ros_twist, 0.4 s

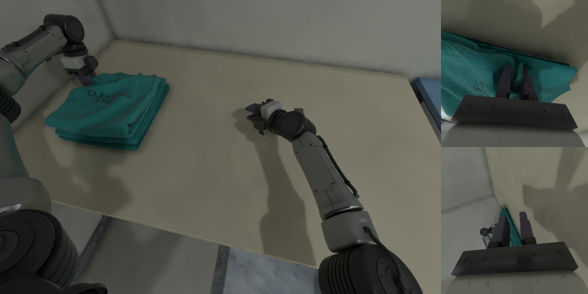R 590 334 65, 12 91 -40, -5 -40 -91, 21. L 256 821 68, -12 -10 -99, 75 64 -16, 15. Base. Head 49 54. Camera 209 56 518, 38 44 -81, 75 -66 0

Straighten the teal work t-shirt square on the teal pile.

right_twist: {linear: {x: 0.000, y: 0.000, z: 0.000}, angular: {x: 0.00, y: 0.00, z: 0.00}}
right_gripper: {position: 0.021}
left_twist: {linear: {x: 0.001, y: 0.002, z: 0.015}, angular: {x: 0.02, y: -0.03, z: 0.00}}
left_gripper: {position: 0.011}
cmd_vel: {linear: {x: 0.000, y: 0.000}, angular: {z: 0.000}}
head: {pan: 0.00, tilt: 0.00}
